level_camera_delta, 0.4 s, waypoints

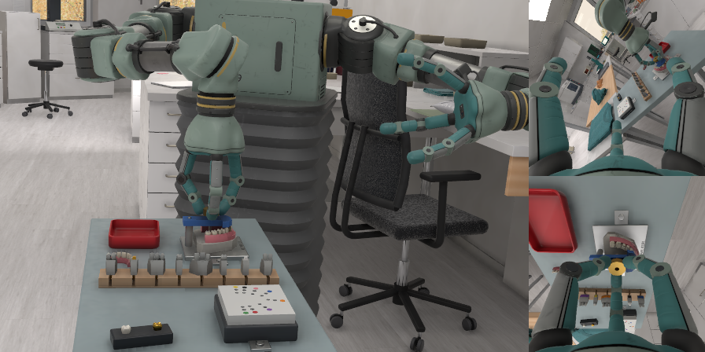R -66 310 1100, 0 100 0, 94 0 -34, 20, tips 0 -18 146, 15 10 146, -16 8 147. L 212 139 1052, -99 8 -11, -7 40 92, 142, tips 0 82 147, 71 -41 147, -71 -41 147. Base. Camera 381, 1 22 97, 100 -6 0

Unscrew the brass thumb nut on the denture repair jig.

R500499500500383500484t500513494i486490492m517492491 L500500500500500500500 B500500500
